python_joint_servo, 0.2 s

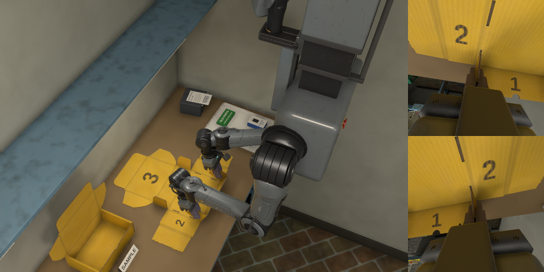R joints -1 -6 -14 81 -6 -101 20, 328 -105 49, -35 0 -94, 1 -100 0, 6. L joints -2 -5 -11 81 -9 -101 22, 325 119 48, -35 0 -93, 0 -100 -1, 6. Torso joints 627. Base. Camera -88 1005 1603, 27 -61 -74, -91 -42 2
right.servo_j([-0.025, -0.101, -0.242, 1.405, -0.098, -1.756, 0.352])
right.gripper.move(0.006)
left.servo_j([-0.038, -0.096, -0.200, 1.421, -0.153, -1.763, 0.376])
left.gripper.move(0.006)
torso.move(0.627)
base.move(0.000, 0.000, 0.000)

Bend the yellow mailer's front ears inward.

right.servo_j([0.087, -0.146, -0.178, 1.203, -0.096, -1.821, 0.316])
right.gripper.move(0.000)
left.servo_j([0.071, -0.138, -0.136, 1.231, -0.144, -1.837, 0.342])
left.gripper.move(0.000)
torso.move(0.625)
